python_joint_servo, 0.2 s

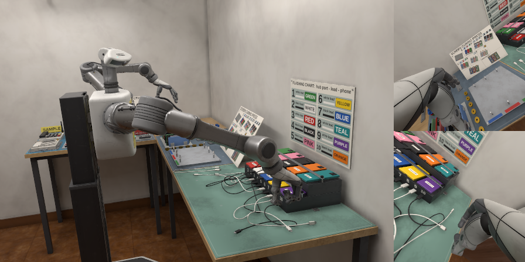R joints 57 98 -79 97 94 -33 12, 571 -623 117, -8 1 -100, 100 4 -8, 7, tips 17 34 123, 18 67 124, 7 47 80, -11 44 71. L joints 77 138 -72 128 -70 52 -169, 350 450 334, 0 0 -100, -100 0 0, 104, tips 9 10 133, 25 -112 135, 6 -113 135, -11 -113 131. Torso joints 710. Base. Camera 76 -1532 633, 22 95 -24, 97 -24 -5
right.servo_j([0.998, 1.715, -1.385, 1.697, 1.636, -0.576, 0.216])
right.gripper.move(0.007)
right.move_thumb(0.017, 0.034, 0.123)
right.move_index(0.018, 0.067, 0.124)
right.move_middle(0.007, 0.047, 0.080)
right.move_ring(-0.011, 0.044, 0.071)
left.servo_j([1.350, 2.416, -1.265, 2.243, -1.224, 0.910, -2.957])
left.gripper.move(0.104)
left.move_thumb(0.009, 0.010, 0.133)
left.move_index(0.025, -0.112, 0.135)
left.move_middle(0.006, -0.113, 0.135)
left.move_ring(-0.011, -0.113, 0.131)
torso.move(0.710)
base.move(0.000, 0.000, 0.000)

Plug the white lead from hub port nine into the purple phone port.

right.servo_j([0.999, 1.709, -1.385, 1.689, 1.642, -0.580, 0.210])
right.move_thumb(0.017, 0.034, 0.122)
left.servo_j([1.347, 2.410, -1.261, 2.241, -1.227, 0.911, -2.951])
base.move(0.033, -0.010, 0.000)
